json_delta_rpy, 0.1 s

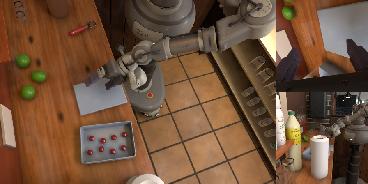R 480 -58 100, 50 -51 -70, -49 50 -72, 94. Camera 759 146 834, -40 -7 -91, -43 90 12

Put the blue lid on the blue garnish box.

{}
